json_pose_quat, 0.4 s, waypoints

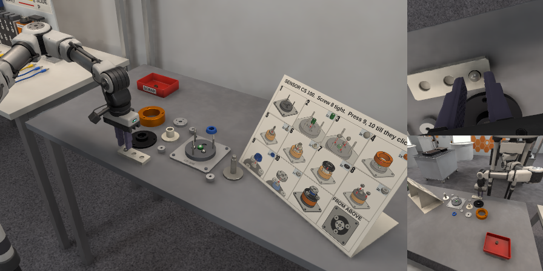R 542 -199 38, 0 0 -100, -1 100 0, 22. Base. Camera -76 -910 693, 69 46 -57, 55 -83 0
{"arm": {"position": [0.542, -0.199, 0.038], "rotation": [0.001, -0.003, 1.000, 0.002], "gripper": 0.022}, "base": [0.000, 0.000, 0.000]}

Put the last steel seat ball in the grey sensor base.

{"arm": {"position": [0.542, -0.199, 0.023], "rotation": [0.001, 0.003, 1.000, -0.001]}, "base": [0.000, 0.000, 0.001]}
